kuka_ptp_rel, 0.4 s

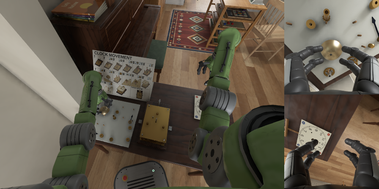R joints 35 22 62 28 58 -145 23, 521 -501 204, 0 0 -100, 100 0 0, 69, tips 18 -43 146, 18 43 147, -18 43 147, -18 -43 147. L joints -6 8 57 26 44 -127 -6, 538 150 38, -17 3 -99, -54 84 11, 44, tips 18 32 137, 18 -29 136, -18 -29 136, -18 29 135. Torso joints 710. Base. Camera 106 -17 765, 55 -12 -82, -21 -98 0

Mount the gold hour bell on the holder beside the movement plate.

R: PTP_REL {A1 -0.04, A2 0.26, A3 -0.33, A4 -0.05, A5 -0.14, A6 0.15, A7 -0.08}
R: GRIP(69.5)
L: PTP_REL {A1 0.02, A2 1.21, A3 -4.97, A4 4.65, A5 1.06, A6 -1.71, A7 -32.88}
L: GRIP(55.0)
L: SET_thumb({thumb_x 0.0, thumb_y -0.4, thumb_z -0.4})
L: SET_ring({ring_x 0.0, ring_y 0.3, ring_z 0.0})
